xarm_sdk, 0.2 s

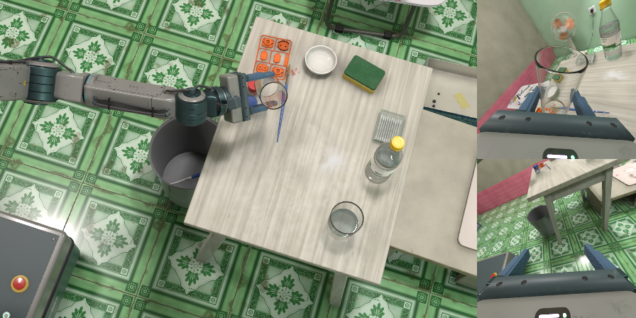R 701 -61 538, -6 83 -55, 97 -9 -24, 110. L 694 619 682, 74 61 -29, 37 -72 -59, 61. Camera 782 -108 2194, -7 33 -94, 95 30 4
right.set_servo_cartesian([701.1, -61.3, 538.4, -156.1, -53.1, 65.4])
right.set_gripper_position(850)
left.set_servo_cartesian([694.5, 619.3, 682.3, -116.5, -49.0, -29.6])
left.set_gripper_position(474)

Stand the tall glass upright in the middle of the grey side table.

right.set_servo_cartesian([700.7, -61.5, 538.5, -156.1, -53.2, 65.4])
left.set_servo_cartesian([742.6, 609.0, 682.5, -128.3, -57.9, -17.6])
left.set_gripper_position(359)
